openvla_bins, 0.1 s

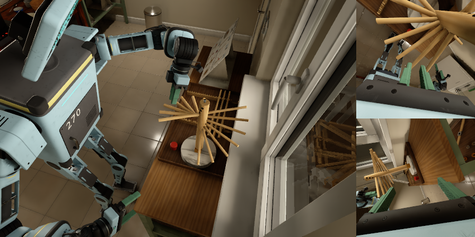R -166 326 838, 63 -30 71, -24 80 56, 110. L -20 -78 882, -22 81 55, 26 59 -77, 22. Base. Camera 1815, -1 -62 -78

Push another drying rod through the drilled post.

128 128 128 128 128 128 255 132 116 143 125 128 118 50 128 128 128
